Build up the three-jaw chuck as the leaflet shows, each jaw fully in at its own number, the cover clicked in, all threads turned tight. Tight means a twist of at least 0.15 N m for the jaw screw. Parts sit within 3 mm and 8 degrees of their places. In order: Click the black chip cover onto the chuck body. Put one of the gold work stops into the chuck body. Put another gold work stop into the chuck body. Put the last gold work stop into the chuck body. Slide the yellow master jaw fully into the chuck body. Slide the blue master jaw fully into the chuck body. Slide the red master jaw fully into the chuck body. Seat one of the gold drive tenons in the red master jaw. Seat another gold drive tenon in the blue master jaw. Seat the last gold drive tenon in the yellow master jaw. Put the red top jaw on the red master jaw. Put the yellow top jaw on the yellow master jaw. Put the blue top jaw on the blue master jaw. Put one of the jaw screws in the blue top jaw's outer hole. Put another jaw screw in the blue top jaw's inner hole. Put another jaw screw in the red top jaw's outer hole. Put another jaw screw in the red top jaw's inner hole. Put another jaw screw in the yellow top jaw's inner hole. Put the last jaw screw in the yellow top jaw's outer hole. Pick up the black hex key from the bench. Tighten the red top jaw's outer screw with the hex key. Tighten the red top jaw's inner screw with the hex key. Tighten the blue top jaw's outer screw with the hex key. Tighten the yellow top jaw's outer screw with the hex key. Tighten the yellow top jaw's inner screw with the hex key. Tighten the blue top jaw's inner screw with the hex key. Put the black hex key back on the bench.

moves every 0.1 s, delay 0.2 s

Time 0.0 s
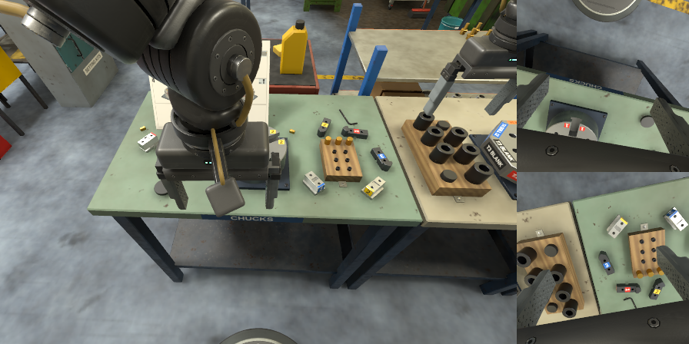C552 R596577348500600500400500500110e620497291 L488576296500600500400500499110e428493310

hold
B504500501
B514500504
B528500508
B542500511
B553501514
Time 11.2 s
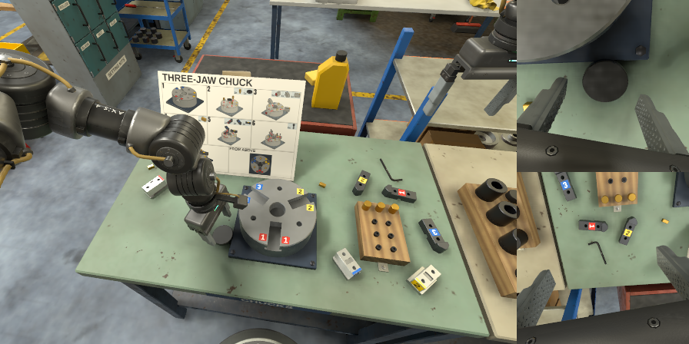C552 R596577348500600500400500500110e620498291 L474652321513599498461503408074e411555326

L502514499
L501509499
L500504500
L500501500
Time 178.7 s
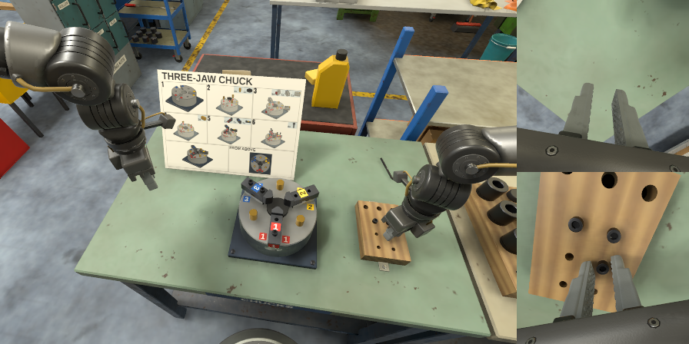C552 R585652318500600501593500537013e633550300 L436621336500600500545500411022e388522312

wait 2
R500494500
R499487500
R498477500
R494471499499501500500e498478501
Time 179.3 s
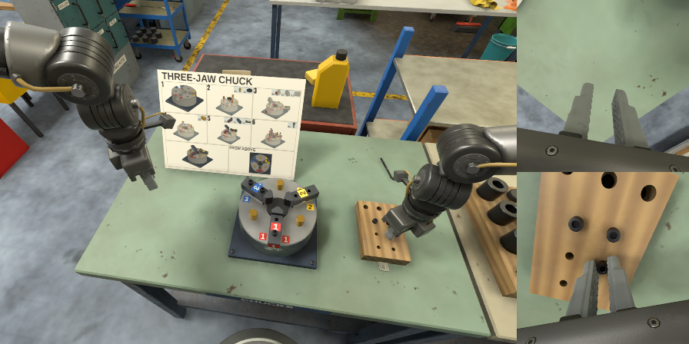C552 R584650318500600501593500537012e633549300 L436621336500600500545500411022e388522312

R479469499499504499500
R462471500499507500500
R450472501500509500500 L499500500
R446473501500510500500
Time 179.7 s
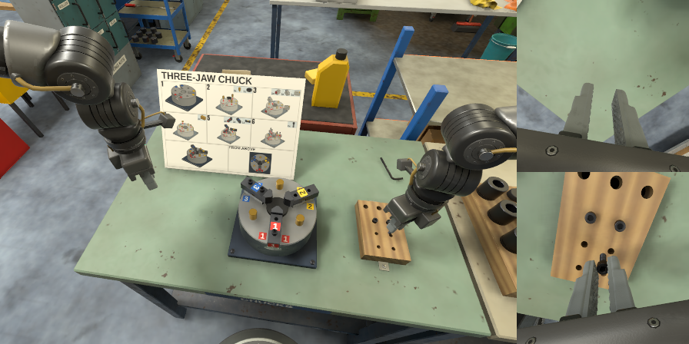C552 R579640318500600501594500534012e631542301 L435620336500600500545500411022e387522312

R447473500500511500500
R447473500500511500500e449476528
R447472500500511500500e448474524
R446473500500511500500e447474520
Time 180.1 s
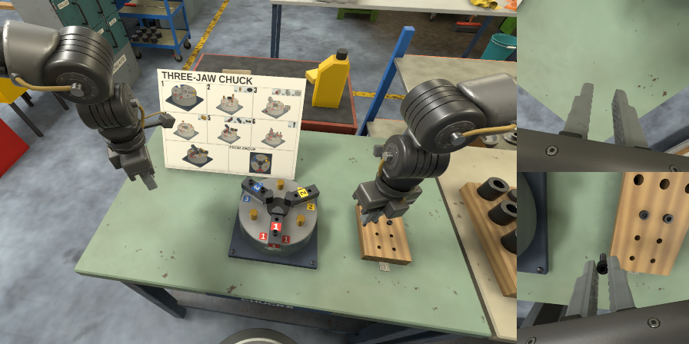C552 R557628318500600501598500519012e611533316 L436620336500600500545500411022e388522312

R444477500499511500500e447479517
R443482501499511500500e446485515
R441489501500512501500e443490513
R442497501500512501500e442498511
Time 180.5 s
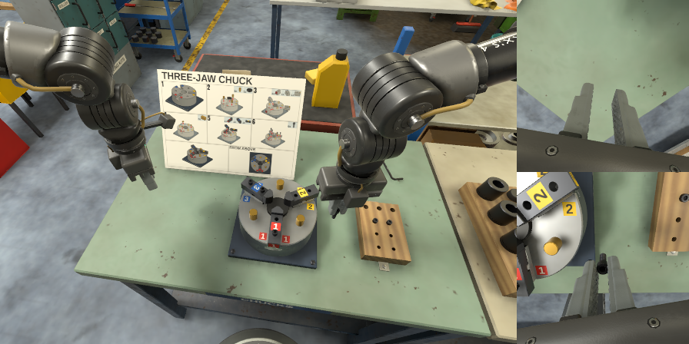C552 R536619318501600500600499504012e590524323 L436621336500600500545500411022e388522312

R448503500500510500500
R456507500500508500500
R468508500501506501500
R478507501501505501500
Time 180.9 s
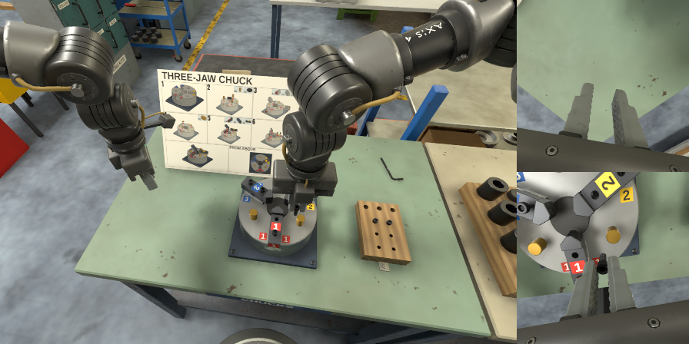C552 R515619318501600500600499490012e570524327 L436620336500600500545500411022e388522312

R489504500
R496502500
hold
R500500500
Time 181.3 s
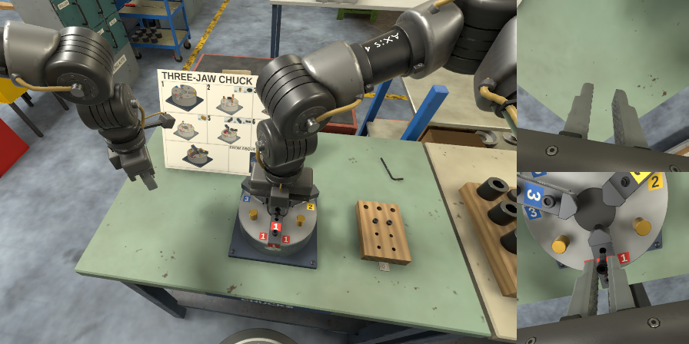C552 R509621319500600500599500486012e564526327 L436620336500600500545500411022e388522312

hold
R500501500
R501503500
R501506500
R501509500
R500511500
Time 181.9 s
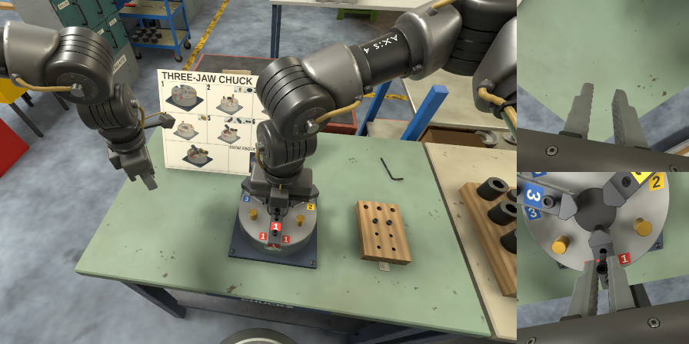C552 R509622319500600500599500486012e564528327 L436620336500600500545500411022e388522312

R500513500
R500513500
R500511500
R500509499
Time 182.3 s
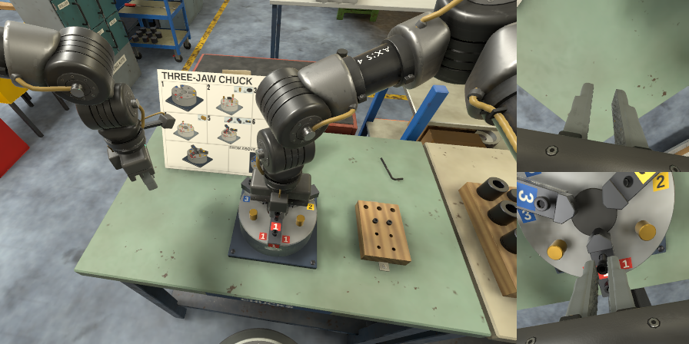C552 R509627319500600500599500486012e563531328 L436620336500600500545500411022e388522312

R500506500500501500500
R500504500
hold
hold
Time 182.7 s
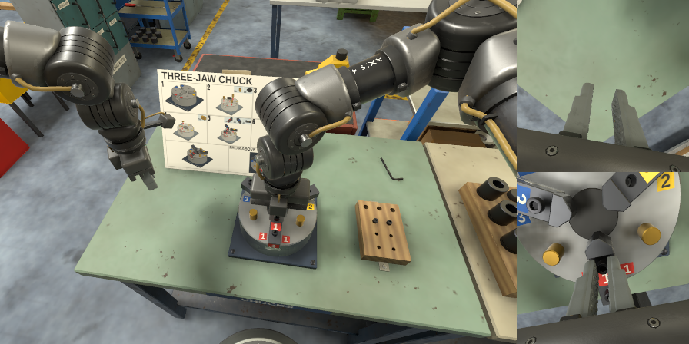C552 R509630319500600500599500485011e563534329 L435620336500600500545500411022e387522312

hold
R500502500500500500510
hold
hold
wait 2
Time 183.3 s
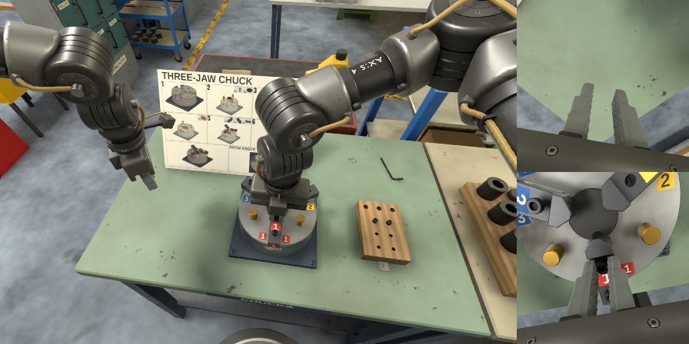C552 R509630319500600501599500485020e563534329 L436620336500600500545500411022e388522312

hold
R500496499
R500490499
R507486501500502500506
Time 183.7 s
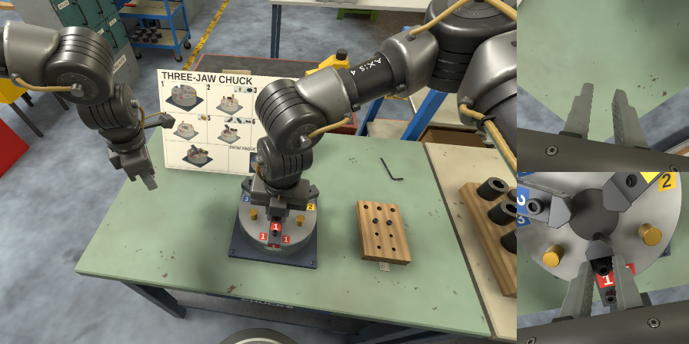C552 R509630319500600500599500485021e563534329 L436620336500600500545500411022e388522312

R518487503500505500500
R532492504500510500500
R544497505500514500500e544496496
R552504507500517500500e553500494
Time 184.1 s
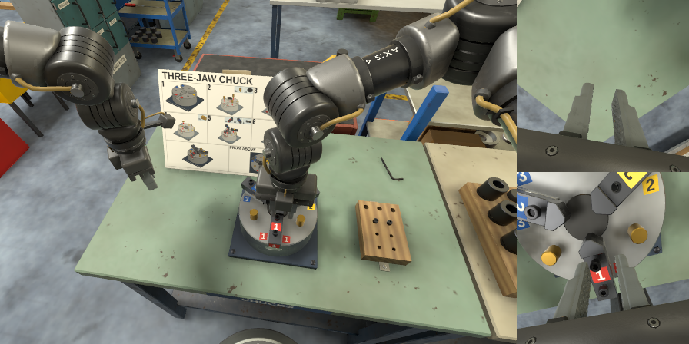C552 R515625320500600501598500479027e570530328 L436621336500600500545500411022e388522312

R555510508500518500500e553505491
R553516507499518500500
R552518507500518500500
R552519507500518500500
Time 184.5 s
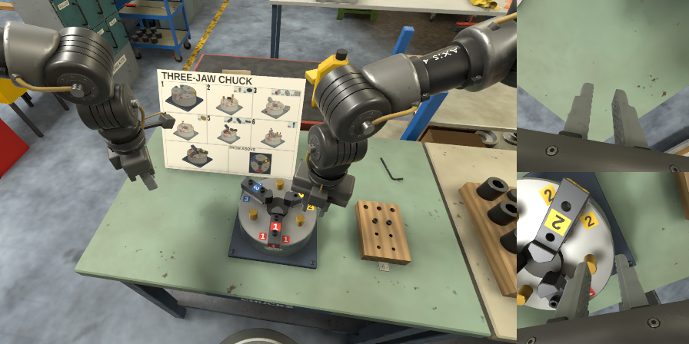C552 R535628322500600500590500457027e589532325 L435620336500600500545500411022e387522312

R553520507500518500500
R553520507500518500500
R553521507500517499500e543515478
R549519507500516499500e538511478
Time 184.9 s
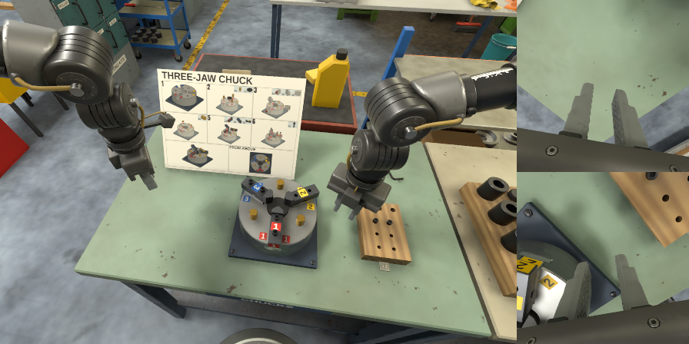C552 R555636325499600500577501437027e609539318 L436620336500600500545500411022e387522312

R542517506500514500500e530509480
R532513504500511500500e525507483
R525509503500508500500
R516506502501506500500
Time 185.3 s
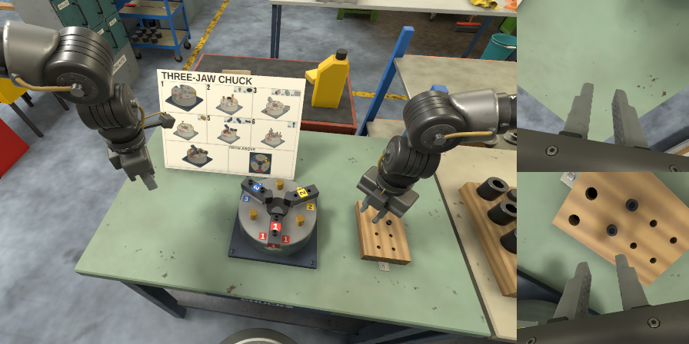C552 R572643328500600500564500423027e622543310 L435621336500600500545500411022e387522312

hold
hold
hold
R500504500
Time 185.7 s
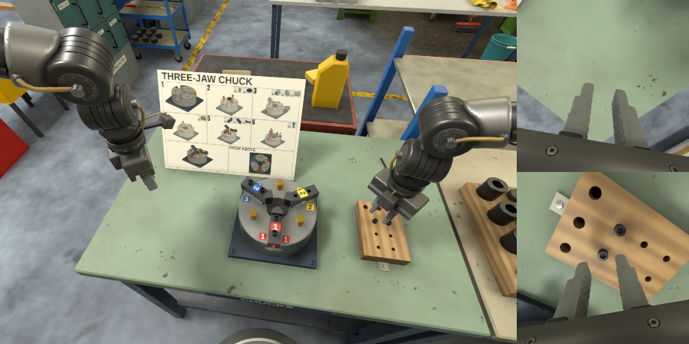C552 R576645328499600501560501420027e625545308 L435621336500600500545500411022e387522312

R501509500499500499500
R501513500
R501513501
R501513500
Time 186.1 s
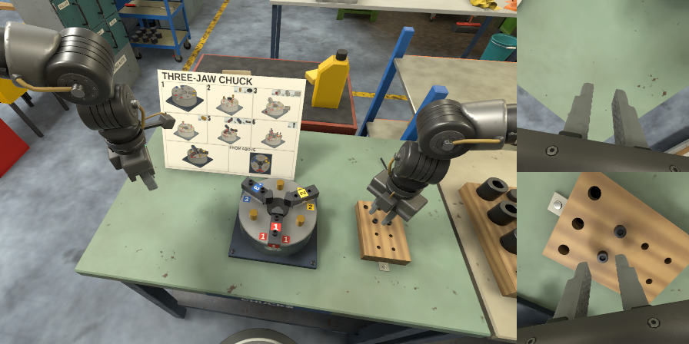C552 R577647328500600500560500420027e624546309 L435621336500600500545500411022e387522312

R500511500
R499507500
hold
hold
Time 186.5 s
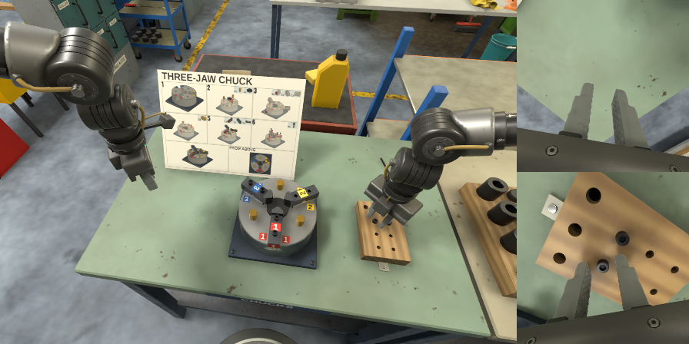C552 R577652328500600500560499420027e624549309 L436621336500600500545500411022e387522312

R500500500500499500472
hold
hold
hold
hold
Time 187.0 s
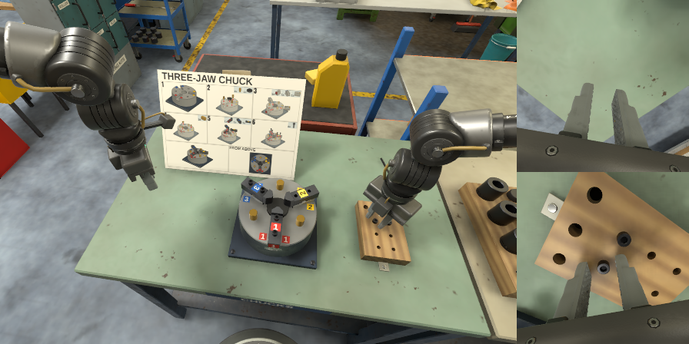C552 R577652328501600500560499420027e624550309 L436621336500600500545500411022e388522312

hold
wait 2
R500494500
R500486500
R498476500
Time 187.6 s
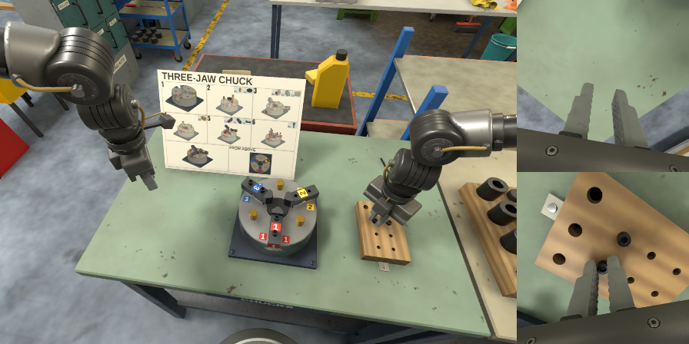C552 R577652328501600500560499420012e624550309 L436621336500600500545500411022e388522312

R493469500500501500500
R478467502500504500500
R461468505500506500500e472477519
R450471506500507500500e460477525
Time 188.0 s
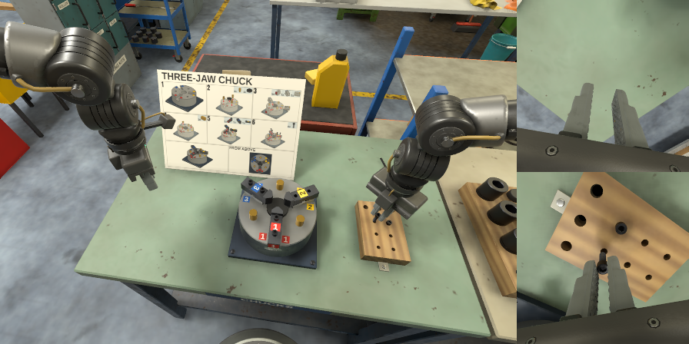C552 R573641329500600500559500419012e623543309 L435621336500600500545500411022e387522312

R446470507500507500500
R445469507500507500500
R445470507500507500500
R445475506500508500500
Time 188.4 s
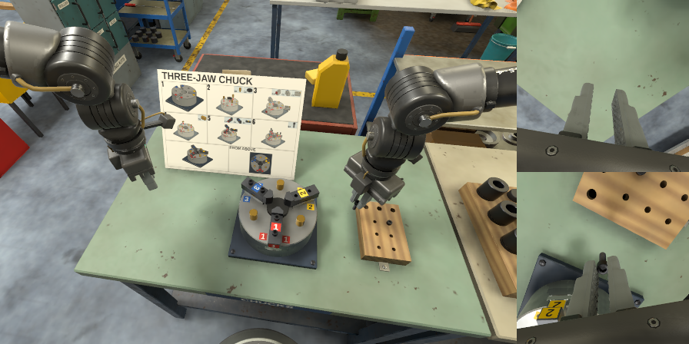C552 R554629331500600500551500414012e607534318 L436621336500600500545500411022e388522312

R444480507500508500500e449484516
R448488507500507500500e449483512
R454495506500506501500e454485508
R466500504500505501500
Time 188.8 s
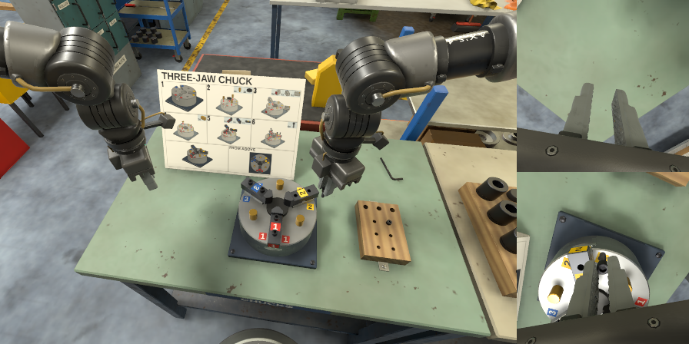C552 R535622333501600500543500410012e592530324 L435621336500600500545500411022e387522312

R477502503
R488501502500502500500
hold
hold
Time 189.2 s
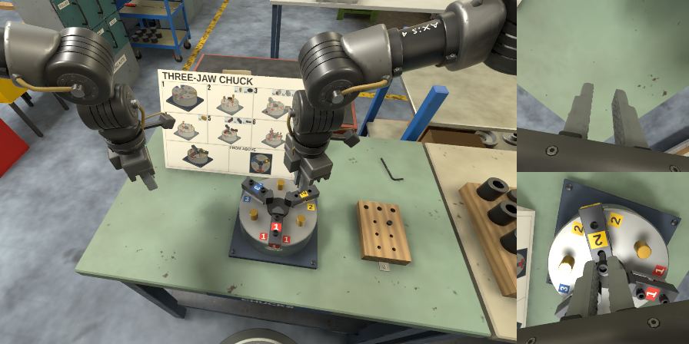C552 R523621335500600500538500407012e578526326 L436621336500600500545500411022e388522312

hold
R500500499
hold
R500502500
R500504500
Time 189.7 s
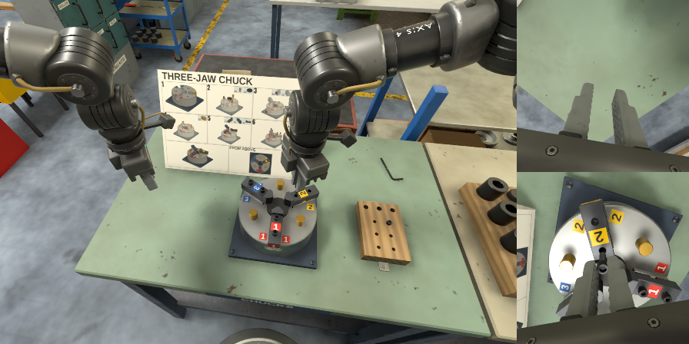C552 R522621335500600500537500407012e576526326 L436621336500600500545500411022e388522312

R500506500
R500508500501500501500
R501511501
R501513500
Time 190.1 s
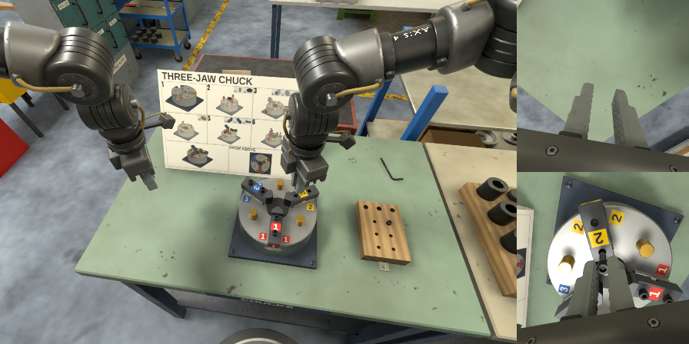C552 R522623335500600500537500407012e576528327 L436621336500600500545500411022e388522312

R500513500
R499511500
R500509500
R500506499
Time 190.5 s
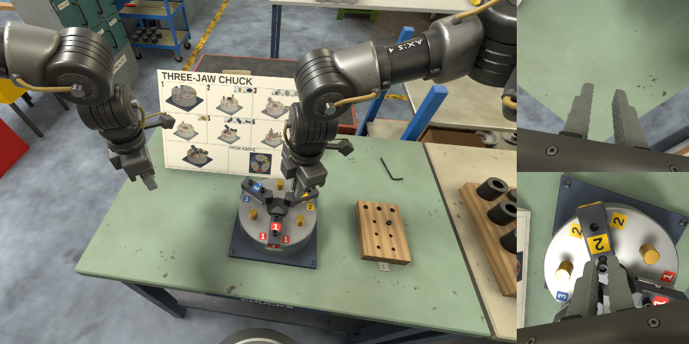C552 R522628335499600501537501407012e576531327 L435621336500600500545500411022e387522312

R500504499
R500502500
hold
hold
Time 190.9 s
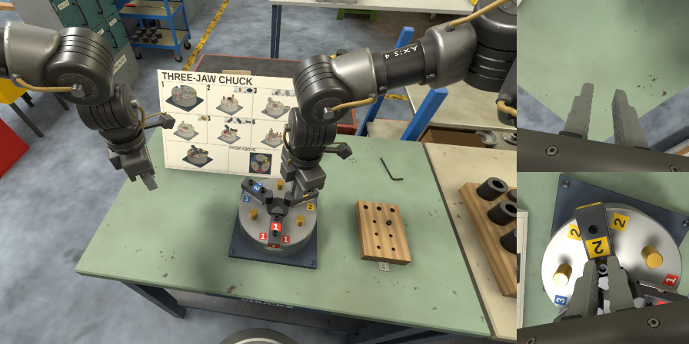C552 R522630335499600501537501407012e576533328 L435621336500600500545500411022e387522312

R500502500500499500510
hold
hold
hold
R500495500
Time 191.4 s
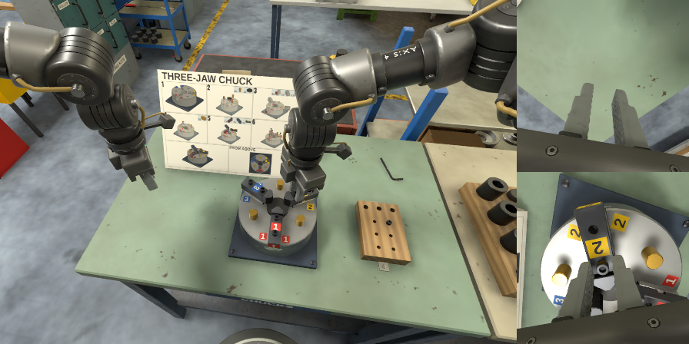C552 R522630335499600501538501407022e576533328 L436621336500600500545500411022e388522312

R501489500
R508485499500502500506
R521488496500505500500
R536493495500509500500e534491491
